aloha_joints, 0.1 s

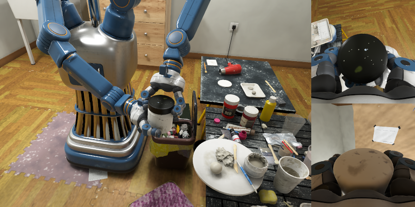R joints -17 113 38 51 -63 -36 -106, 488 420 340, 41 91 0, -91 41 0, 78, tips 0 -51 116, 15 49 117, -15 50 117. L joints 86 47 53 119 7 -10 8, 473 407 388, 75 -12 -65, -16 -99 0, 69, tips 0 46 116, 15 -46 117, -16 -45 117. Torso joints 14. Camera 984 480 777, -80 -14 -59, -18 98 1
[1.495, 0.821, 0.924, 2.071, 0.131, -0.177, 0.133, 0.60, 0.000, 0.046, 0.116, 0.015, -0.046, 0.117, -0.016, -0.045, 0.117, -0.300, 1.965, 0.667, 0.897, -1.095, -0.629, -1.848, 0.68, 0.000, -0.051, 0.116, 0.015, 0.049, 0.117, -0.015, 0.050, 0.117, 0.014]

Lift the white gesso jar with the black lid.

[1.497, 0.818, 0.926, 2.072, 0.131, -0.177, 0.134, 0.48, 0.000, 0.021, 0.109, 0.003, -0.024, 0.112, -0.003, -0.024, 0.112, -0.300, 1.964, 0.666, 0.897, -1.095, -0.629, -1.847, 0.64, 0.000, -0.047, 0.116, 0.015, 0.044, 0.117, -0.015, 0.052, 0.117, 0.014]
